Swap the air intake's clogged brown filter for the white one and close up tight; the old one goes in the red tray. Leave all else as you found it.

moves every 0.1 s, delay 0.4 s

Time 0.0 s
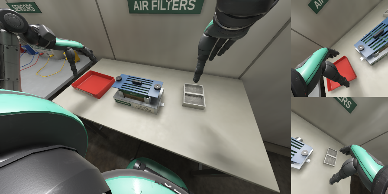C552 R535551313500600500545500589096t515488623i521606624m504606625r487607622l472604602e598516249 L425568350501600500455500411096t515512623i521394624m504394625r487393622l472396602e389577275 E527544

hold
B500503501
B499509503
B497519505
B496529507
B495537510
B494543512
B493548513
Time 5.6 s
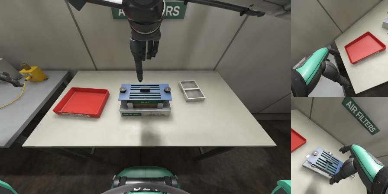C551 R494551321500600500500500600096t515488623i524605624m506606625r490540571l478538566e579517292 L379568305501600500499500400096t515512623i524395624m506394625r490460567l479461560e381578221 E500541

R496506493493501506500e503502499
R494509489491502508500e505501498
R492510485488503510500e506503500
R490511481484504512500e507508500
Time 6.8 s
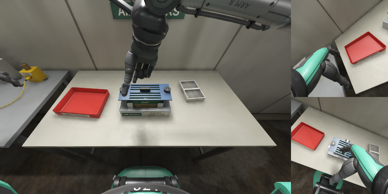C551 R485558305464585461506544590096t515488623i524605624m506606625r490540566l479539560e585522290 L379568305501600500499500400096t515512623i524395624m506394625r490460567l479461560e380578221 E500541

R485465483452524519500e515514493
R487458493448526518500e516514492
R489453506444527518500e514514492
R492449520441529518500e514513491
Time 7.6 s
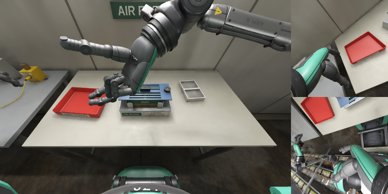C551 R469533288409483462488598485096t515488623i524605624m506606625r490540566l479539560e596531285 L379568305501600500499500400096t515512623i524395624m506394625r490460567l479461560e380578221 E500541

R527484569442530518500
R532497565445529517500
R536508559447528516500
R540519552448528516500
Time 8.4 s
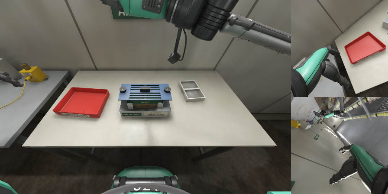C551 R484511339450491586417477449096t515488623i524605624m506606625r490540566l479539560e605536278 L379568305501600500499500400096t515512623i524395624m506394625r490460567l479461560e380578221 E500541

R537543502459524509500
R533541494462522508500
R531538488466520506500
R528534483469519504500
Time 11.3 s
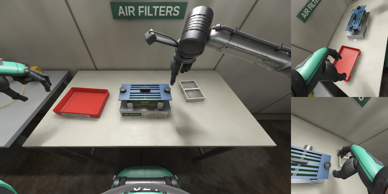C551 R528573333500600500539500592052t515513624i524579626m506581625r490540566l479539560e599540284 L401572312500600500428499431051t515486624i524421626m506419625r490460567l479461560e376570230 E500541

R498507499500515500500r500500501l500500501e486492507 L518503506500519499500r500500501l500500501e502493521
R498505500500513500500r500500501l500500501e488493505 L519503507501521499500e510517532
R498505500499511500500i500502500e490494504 L522503508500523500500e515523538
R498505500499510500500e490495504 L524503509500524500500
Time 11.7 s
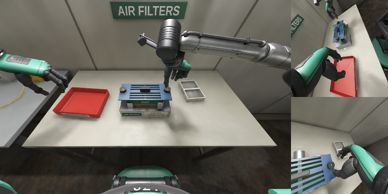C551 R526577333500600500569500572043t515518624i523575625m506577625r490540566l479539559e590534290 L413573316500600500406500465037t516478624i523426625m506425624r490460565l479461559e372556236 E500541

R499502500500506500500 L530503511500530500500e523513546
L536504512500537500500e524501549
R501500500 L540504513500540500500e525489550
L540505513500540500500e527483547
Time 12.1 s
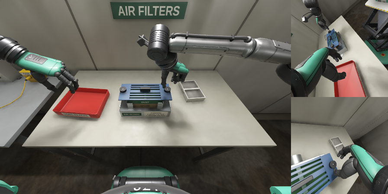C551 R525580333500600500582500557045t515516624i524577626m506577625r490540566l479539560e585531292 L422575318500600500400500495046t515484624i524423626m506423625r490460566l479461560e375558248 E500541

L540505513500540500500e530478544
L539504513500540500500e534475542
L539505513500540500500e538470540
L540505513500540500500e541463536
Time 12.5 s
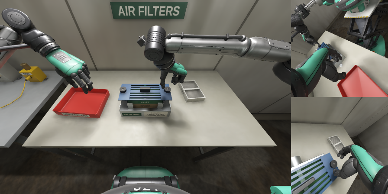C551 R525581333500600500585500552046t515516624i523577626m506577625r490540566l479539560e584530293 L436576323500600500410501544046t515484624i524423626m506423625r490460566l479461560e385559268 E500541

L540505513500539500500e545457531
L537505512500537500500e547458525
L529504509500530500500e541468517
L519503506500521500500e530480510
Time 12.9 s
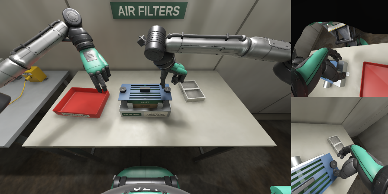C551 R525581333500600500585500552046t515516624i523577626m506577625r490540566l479539560e584530293 L453579328500600499449501586046t515484624i524423626m506423625r490460566l479461560e399549286 E500541

L509501504500511499500e516489504
hold
L500500499501500500500
L500500499
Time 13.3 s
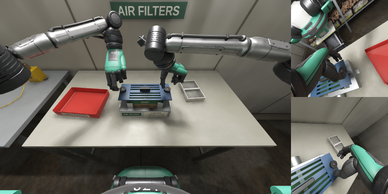C551 R525581333500600500585500552046t515516624i523577626m506577625r490540566l479539560e583530293 L468581333500600500498500600046t515484624i524423626m506423625r490460566l479461560e418533296 E500541

hold
hold
R500501500t500501500i500499500m500499500 L500501500t500498500i500501500m500501500
R500510500t500504500i500498500m500498500e499498500 L502510500t500496500i500502500e503500501
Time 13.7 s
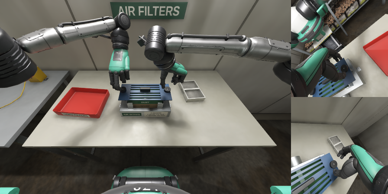C551 R525581333500600500585500552046t515516624i523577626m506577625r490540566l479539560e584530293 L471581334500600500508500600046t515484624i524423626m506423625r490460566l479461560e422530297 E500541

R500519500t501515498i500493499m500493499r500500498l500500498e499495500 L505520500t501486498i499507499m500506499r500500498l500500498e505499501
R500521501t500505500i500495500m500496500r500500499l501500500e498493500 L504523501t500495500i500505500m500505500r499500500l501500500
R500518500t500503500i500495500m500495500e498493500 L502519501t500497500i500505500m500509500l500500501
R500510500t500496500i500496500m500496500r500500501l500500501e498495500 L500511500t499499500i500504500m500504500r500500501l500500501
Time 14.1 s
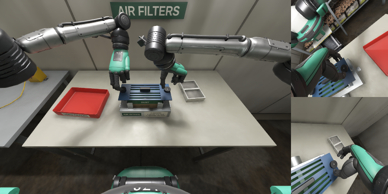C551 R525582333500600500585500552045t515517624i523577626m506576625r490540566l479539560e584530293 L471582334500600500508500600044t515483624i524423626m506423625r490460566l479461560e422530297 E500541

Rt500498500i500495500m500495500 Lt500497500i500505500m500505500
Ri500495500m500495500 Li500505500m500499500
Rt501515497i499494498m500494498r500500499l500500499 Lt501488497i499506498m500506498r500500499l500500499
Rt503535488i498485495m500486494r500500497l500500497 Lt503467487i498515494m499516493r500500497l500500497
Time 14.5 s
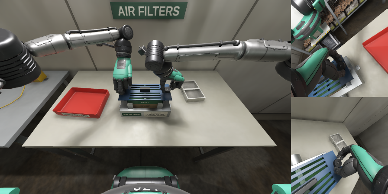C551 R525590333500600500585500552032t515523624i523570625m506570625r490540565l479539559e583528293 L472590334500600500508500600030t515476624i524430625m506431625r490460566l479461560e424532298 E500541

Rt506549475i497476490m499478488l501500497 Lt504462483i498518493m499519492l501500497
Rr500500497 Lt503468487i498515495m499515494r500500497
Ri497475490m499477489r500500497l501501498 Lt503466486i498516495m500518493r500500497l501499498
R501499500500497500500t507541481i497478492m500480491r500500497l501501498e503495498 L500499499500496500500t504464483i497518494m500519492r500500497l501500498
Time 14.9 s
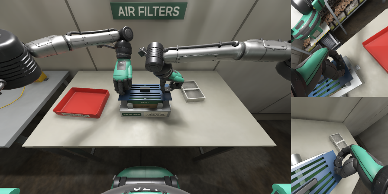C551 R525590333500600500585500552025t515525624i523566625m506565625r490540565l478539559e582527293 L472591334500600500508500600025t515473624i523434625m506433625r490460566l478461559e423532298 E500541

R501499501500477500500t506535485i498482494m501484493r500500497l500500498e515484490 L501499499500477500500i497517494r500500497l500500498
R500499501500455501500t504528490i498486496m501488495r500500497l500500498 L501500499500456499500t502470488i497513496m500515494r500500497l500500498
R500499500500443501500t503522493i499489497m500491497l500500498 L501500499500444499500t501478493i498509497m500511496l500500498e459502484
R500499500501441500500t502517496i499492498m500493498r500501498l500501498 L501500499500441499500t500485496i499506499m500508498r500499497l500499498
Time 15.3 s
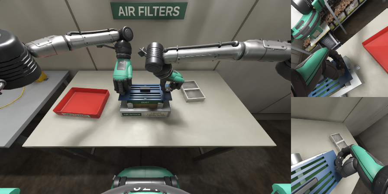C551 R525590333500600500585500553022t514528623i524566625m505564624r490540561l479540556e583527293 L472591334500600500507500600022t516472624i524435624m506433625r490460562l479460556e424532298 E500541

R500500500501441500500t502513497i499493498m500495498l500501498 L501500500500441500500t499486496i499505499m500507498l500499498e453497473
R500500500500442500500t501511498i499494499r499501498 L501501500500442500500t499488497i499505499
R500500500500445501500r499501499l500501499 L501501500501446500500t499488497i499504499m500506498r499499499l500499499e461493469
R500500499500450501500t501516496i499491498m500493498r499501499 L501501501501450499500t500485496i499505498m500507497
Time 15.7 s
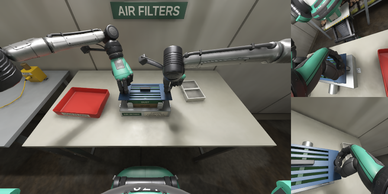C551 R525590333500600499538501593024t515527624i524566625m506565625r491540558l479540553e594523286 L472591334500600500447500585023t516472624i524435625m506433625r490460559l479460553e413533294 E500541

R500500499500453501500t501520493i499488496m500490496r500502499 L501501501501453499500t502478493i498509497m500511496r500498499e475488473
R500500500500456501500t501519494 L500501502500455500500t502472490i498511496m500513495
R500500500500457501500e502503499 L500501502501457500500t503466486i498514496m499516494e489479482
R500500499500459500500t502521493i498487496m499489495 L500502502501459500500
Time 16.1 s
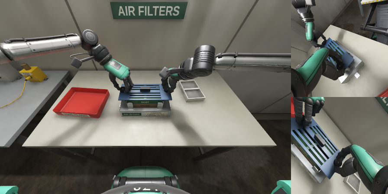C551 R525590333500600500460500591025t516526624i524567626m506565625r490541557l478541551e609527273 L472590334499600500402499521024t515473624i524435625m506433625r490459557l478459551e395531283 E500541

R499500499499461500500t502524492i498485496m499488495 L499501503501461500500e500476491
R499500499499463500500m499487495 L499501503500462500500t503470488i497513496e501487496
R500500499499461500500t502525491e485509519 L499502503500461501500t502474491i497510497m500513496e500502502
R500500499499457500500t503524492m500488495 L498501503501457501500t501478493i498508497m500511496
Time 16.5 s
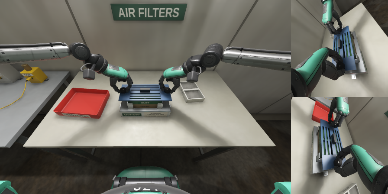C550 R525591334500600501414500550024t515527624i524567625m507566625r490543556l478542551e612530270 L472591335500600500409500459022t515472624i524436625m506433625r490457556l478459551e387526274 E500541

R500500499499454500500t502521494i497486496m500489496 L497501503501453501500t501483495i499506498m500508497
R500500499500450499500t502520494i497487496e466504529 L497501504501448501500t500486496i499505498m500507497
R500500499500445499500t502517495i498489496m500491497 L497501504501444501500m500507498
R500500499500441499500t502515496i498490497m500492497 L497500503501441501500t500482494i498507498m500509497e543490534
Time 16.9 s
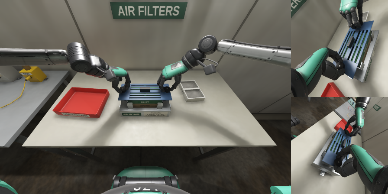C551 R525590333500600501400500498023t515528624i525567626m506566625r490543556l478542551e607533276 L472590334501600499443500418022t516472624i524436625m506433625r490457556l478459551e386520271 E500541

R500500499500441499500t502515496e453500526 L497500503500440501500t501473490i498511497m500512495
R500499499500441499500t502516495 L497500502500440502500t502467487i498514496m500515494
R500499500500444499500t502520494i499489497m500491497e459491515 L497499501500443502500t502464485i498514496m499516494e546503526
R500499500499462499500t503523493i499487496m500490496 L497499501500461502500m499515494
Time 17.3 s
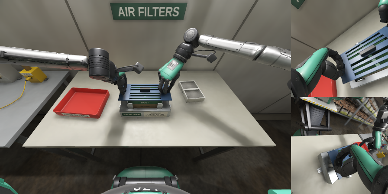C550 R525590334499600500428500431024t515527624i524566625m506565625r490543556l478542551e594536287 L472591334502600500513499401024t516473624i524435624m506433625r490457556l478459551e394518279 E500541

R500499500500484499500t503526492i498486496m500489496 Lt502468487i497511496m499513494
Lt501473490i498508497m500511495
Rt502524492 Lt500479493i499505498m500508497
Rt502519494i499489497m501492497 Lt500485496i499503499m500505498
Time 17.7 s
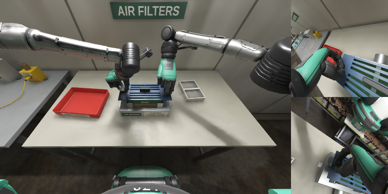C551 R524590333499600500500500400024t515526624i524566625m505565625r490543556l478542551e576535296 L472590334502600500581499441022t516473624i524437625m506434625r490457556l478459551e413517291 E500541

Rt501507498i500496499m500497499 L497500500500499501500t500494499i499502500m500502500
R500500499500500500500t500499500i500501500m500501500 Lt500499500i499500500m499500500
Rt500499500 L498500500499499501500t500500499i500499500m500499500
Rt500499500i500502500m500502500 Lt500500499i500498500m500498500
Rt500499500i500503500m500502500 Lt500500499i500498500m500497500
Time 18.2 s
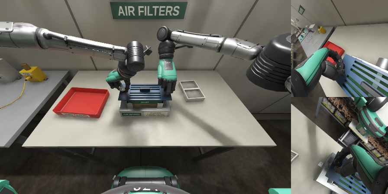C551 R525590333500600500507500400024t515526624i523566625m505565625r490543556l478542551e573534297 L472591335501600500584499446023t515474624i524436625m506434625r490457556l478459551e416517292 E500541

R500499500500503500500t500496500i500505500m500506500r500500501l500500501 L499499500500502501500t500503500i500495500m500495500r500500501l500500501
R500499500500521500500t500493500i500507500m500508500r500498504l501498503e512499496 L499500500500521501500t499506500i500492500m500493500r500500503l500500503
R500500500500543500500t500495500i500505500r500499503l501497504 L500500500500543500500i500492500r500501503l500501503
R500500500500556500500t500498500m501503500r500498506l500499503e541501484 L500500499499556500500r500502506l501502505e456496476
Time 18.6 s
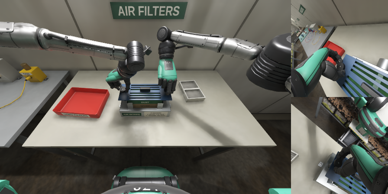C551 R525590333500600500507500400028t515524624i523568626m505566625r490543556l478542551e573534297 L472591335501600500585499447028t516477624i523435625m506433625r490457556l478459551e416517293 E500541

R500500499500560500500m501501500l500500502 L500499498499559500500t500500501m501499500r500501504l500501503
R501499500500560501500r500500504l500500502e549498473 L501499498500559500500r499500504l500500503e454507467
R501499500500559501500r500500502 L501500499500559500500t500498500r500500502l500500502
R500499500500554501500r500500502l500500502 L500500499500554500500t500499500r500500502
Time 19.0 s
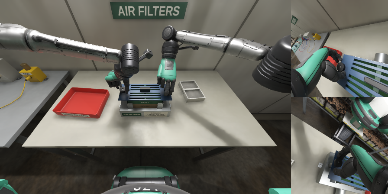C551 R525590333500600500478500402041t515518624i523575626m505574625r490541559l479540554e578534295 L472591335500600500566500425041t515482624i523427625m506426625r490458559l478459553e410517289 E500541

R500499500500549501500r500500502e533493471 L500500500500548500500r500500502e478508479
R500499500501545501500l500500502 L500500500500545499500m500499500l501500501
R500499500501542501500e520487477 L500499500500542499500r500501501
R500499499500540501500l501500501e514484481 L500499500500540499500r500501501
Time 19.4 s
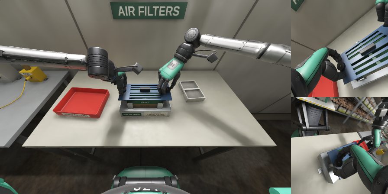C551 R525590333501600500413501451042t515518624i523575626m506575625r490541564l478539557e597534285 L472591334500600499488499401042t515482625i523425625m507425625r490459564l478460558e392519277 E500541

R500499500500539501500 L500499501499540499500l500501501e498524505
R500499500500539500500e505481488 L500499500499540500500e501534510
R500500500500539500500 L499500500500540500500
R499499500500540500500e501497499 L499498500500541499500
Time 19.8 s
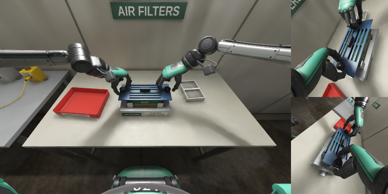C551 R525590333500600500401500515042t515518624i523575626m506575625r490541566l478539559e608530274 L472591334499600500430500429042t515482624i523425625m507425625r490459566l479460559e386522271 E500541

R500501499500543500500e499515506 L500500499500544500500e510506511
R501500501500547500500e495518514 L501500500500547500500e526512526
R501499501500551500500 L501500501500551501500
R500500501500556500500 L500501501499555501500
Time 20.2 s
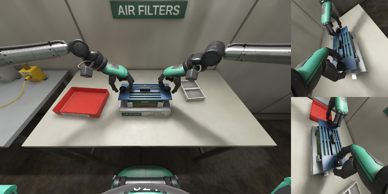C551 R525589333500600500424500565042t515518624i523575625m506575625r490541566l479539559e611523269 L472590334500600500403500477042t515482624i523425625m507424625r490460566l479461560e387532274 E500541

R499499502500559499500e460492536 L499499501500558500500e546498531
R499499500500560499500t500501500i500499500m500499500e452488536 L499499501500559501500t500499500m500501500e549492528
R500499500500560499500t500507500i500493500m500493500 L499498501500559501500t500493500i500505500m500506500
R500500499499559499500t500505500i500495500m500495500e450492527 L500499500500558502500t500489500i500510500m500511500e544489517
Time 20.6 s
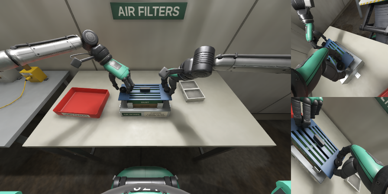C551 R525590333499600499480501598042t515518624i523575626m506575625r490541566l479539559e608528274 L472591334500600500409500542042t515482624i523425625m507424625r490460566l479461560e397538285 E500541

R500500499499542499500t501518496i499492498m500492497r500500499l500500499e462489517 L500500500500542502500t500490498i500504500m500504499r500500499l500500499e531486510
R500498499500520498500t500501500i500497500m500498500r500499500l500500501 L500499501500520502500t502473491i499512497m499512496r500500497l501499498
Rt501506499i500497500m500497500 Lt505457479i498520493m499519491l501500497
R501499500499500500500t503527491i499488497m499489496r500500498l500500499 L500499499501500501500t506451472i497524491m499524489r500500497l501500497
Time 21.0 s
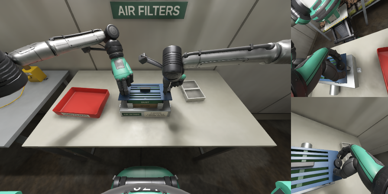C551 R525590333499600501560500580038t515520624i523573626m506573625r490541566l479539559e591525288 L472590334502600500470500595039t515480624i523426625m507426625r490460566l479461560e416536295 E500541

R501499500499483500500t506546477i497478491m499479490r500500497l500500497 L500499499501483501500t505453473r500500497
R501499500499461500500t508549473i497476490m499478489r500500497l501500497 L500499499501460500500i497523491m498525488r500500497l501500498e473500491
R501499500500446500500i497476490m499478490r500500497l501501498 L501499498501445500500t504457478i497520493m497521491r500500497l500499498
R501499500500441500500t506546476i498477491m500480491r500500497l501501498 L501500498501442500500t503464483i497516495m498518493r500500497l500500498
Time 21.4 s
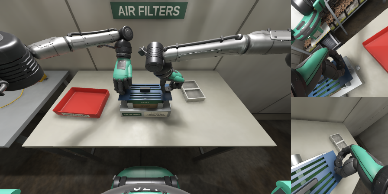C551 R525590333500600501585499552028t514524624i523567625m506567625r490540566l479539560e582522292 L472591334501600499508501600023t517472623i524434624m506433624r490460564l479461558e424533298 E500541

R501499500500440500500t503540481i499479493m502483493r500500497l500500498 L502500499501441500500t501470488i497511497m501514495l500500498
R501499500500440501500t499534486i500483495m503487495r500500497l500500498e543509464 L502500499501441500500t500477492i498508498m500511497r500499497l500499498
R500499500500444501500t498528490i498487496m500490496l500500498 L502501500500445499500t499482494i499506498m500508497l500499498
R500500500501450501500t497520493i497491497m500493497r500501497l500501498 L502501500500450499500t499485496i499504499m500506498
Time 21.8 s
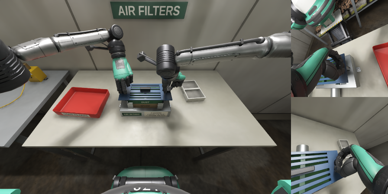C551 R525590333500600499554501584022t517528624i522565624m504564623r490540562l479540556e591522287 L472590334500600500462500593021t517471624i525436624m505433624r490460561l479461555e415534295 E500541

R500500500501454501500t497512496i498494498m500496498l500501498 L502501500501454500500t498487496i499503499r499499499l500499499e473493474
R500500500500456501500t498509498i499496499m500497499l500501498 L501502501501456500500t499484496i499504499m500508498
R501500501500457500500m500496499r499501499e502506499 L501502501501457500500t501478493i499506498m500510497r500498499e484487480
R501499501500458500500t501516496i498492498m500492498r499502500 L500501502500458500500t503468488i498511497m500514495
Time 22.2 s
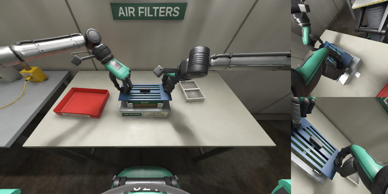C550 R525590333501600499473501596023t517528624i525565625m506565625r490540559l479540554e608526274 L472591334500600500406500535023t516472624i524435625m506433625r490459557l479460552e396535284 E500541

R500500501500459500500t502526491i498487496m500487495e493505510 L500502502500459500500t503468487m500515494
R500500501500460500500t502528490i498486496r500502500 L500502502501459500500i498512497m499516494
R500500500500459500500i498485495m500486495r500501499 L499502502501459501500t503470488m499515494e504483500
R500500500500458500500m500487495 L499502503501458501500t502472490i498510497m499514495
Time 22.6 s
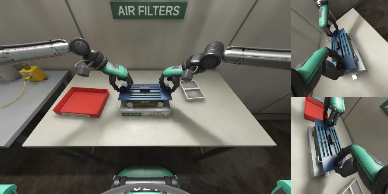C551 R525589333500600500421500562025t514527624i524566625m506567625r490541557l478542551e612528270 L472590334500600500404500472023t515473624i524436624m506433624r490458556l478459551e386530274 E500541

R499500500499456500500t501524492i497487496m500488496e476508525 L498502503500456501500t502476492i498509497m500512496r499499500e513489513
R499500500500452499500t501516496i498491498m500492498r500501499l500501499 L498501502500452500500t501480494i498507498m500510497
R499500500500446499500t501514496i498493498m500494498e461502530 L497501502501446501500t501482495i499506498m501509497e530488529
R499500500500442500500m500493498 L497501502501441501500t500484495i499505498m500508497
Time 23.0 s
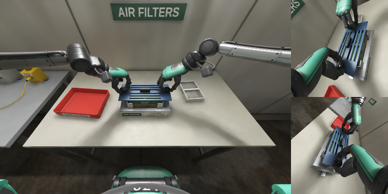C550 R525590334500600500400500509023t515528624i524565625m506566625r490543556l478542551e608532276 L472590334501600500435500424022t515471624i524436625m506433625r490457556l478459551e385524271 E500541

R499500500500441500500 L497501502500440501500t500485496e548491535
R499500499500441499500t500515496i499492498l500499501e453499522 L497501501500440501500t500484495m500509497
R499500499501441498500t500519495i499490498m500492497r500499500 L497500500500441501500t501477493i498508498m500512496
R499499499500455498500t501522493i498489497m499491496e468491510 L497500499500455502500t501472490i498510497m500514495
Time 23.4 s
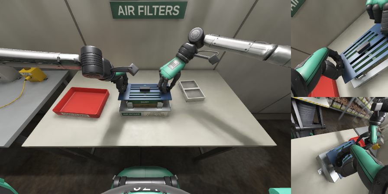C551 R525589333500600500417500444024t515527624i524565625m507566625r490544556l478542550e595535286 L473590334502600500496500400023t515472624i524435625m506432625r490457556l478459551e393519278 E500541

R499499499500478498500 L498500498499478502500t502471489i498511497
Rt500520494i498491497m500492497 L498500498499494501500
Rt500519495 Lt501473490
Rt500516496i499492498m501494498 Lt501475491i498510497m499513495
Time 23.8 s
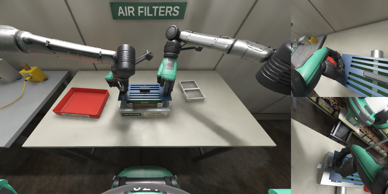C551 R524590333499600500487500401024t515526624i524565625m507565625r490544556l478542551e577535296 L472591334502600501573499431023t516472624i524436624m506433625r490457556l478459551e411518290 E500541

Rt500508498i499496499m500497499 Lt500488497i499505499m500507498
R499500499500499500500t500501500i499500500m499500500 L497500499500499501500t500500499i500499500m501500500
Rt500499500i500501500m499501500 Lt500501500m500499500
Rt500499500i500502500m500502500 Lt500501500i500498500m500498500
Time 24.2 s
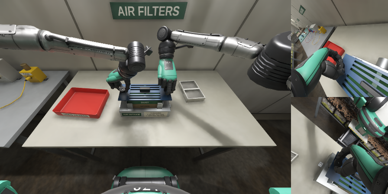C551 R525590333500600499506500400024t515526624i524565625m506565625r490543556l478542551e573533297 L473590334501600500585500447022t516472624i524435625m507433625r490457556l478459551e416519293 E500541

Rt500499500i500502500m500503500 L499500499499500500500t499500500i500498500m500497500
Rt500498500i500503500m500504500 L499500499t499501500i500497500m500496500
R500499500501515500500t499493500i500508500m500507500r500499502l500499501 L499500500500515500500t498507500i500493500m500494500r500500503l501502502
R500499500501538500500m500506500r500498506l501498505e525501492 L499500500500537500500t498508500r500502506l501502505e473494485
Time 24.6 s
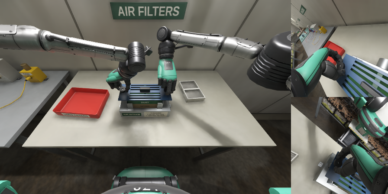C551 R525590333500600499507499400027t516524625i524566626m506566625r490543556l478542551e573533297 L472591334500600501585500447026t517475624i524434625m507432625r490457556l478459551e416519293 E500541

R501500500500554500500t500497500r500499505l501499504 L500500499499553500500t498506500i499495500r501504505l501502505
R501500500500559500500r500499503l501498504e545501481 L501499499499559500500t499501500r500502505l500500502e454499472
R501499500500559501500m501501500r500498503l501498503 L500500499500560500500r500500502l500500502
R501499500500559501500r500498503l501499503e548496470 L500500499500559500500r500500502e457510467
